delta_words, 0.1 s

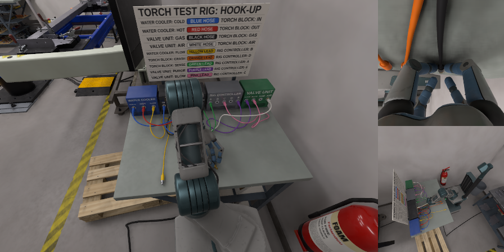R 111 660 364, 39 70 -60, 86 -51 -3, 31, tips 0 -24 156, 24 0 157, 0 26 157, -26 0 157. Base. Head -6 49. Camera 687, 0 75 66, 100 0 0

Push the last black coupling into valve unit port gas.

R down 1 tipaway 0 open 4t500496502i504500501m500500500r500500500 B500500500 E500500
